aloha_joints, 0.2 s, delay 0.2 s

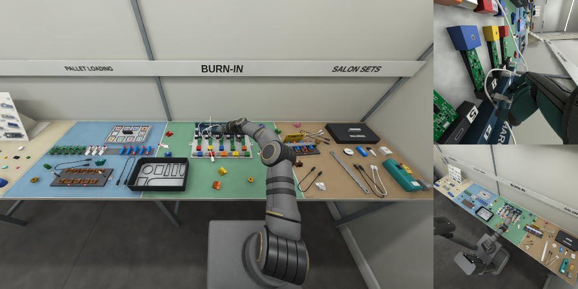R joints 14 69 34 56 26 29 -132, 711 130 58, 65 0 -76, 2 100 3, 4, tips 14 26 90, 15 48 92, 6 38 52. Torso joints 548. Base. Head 0 48. Camera 19 159 699, 67 0 -74, 0 -100 0
[0.249, 1.204, 0.598, 0.975, 0.454, 0.499, -2.309, 0.05, 0.014, 0.026, 0.090, 0.015, 0.048, 0.092, 0.006, 0.038, 0.052, 0.548, 0.000, 0.000, 0.000, 0.000, 0.839]

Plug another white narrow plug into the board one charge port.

[0.519, 1.325, 0.982, 1.261, 0.476, 0.156, -2.733, 0.00, 0.015, 0.033, 0.087, 0.016, 0.041, 0.088, 0.006, 0.038, 0.052, 0.548, 0.000, 0.000, 0.000, -0.001, 0.839]
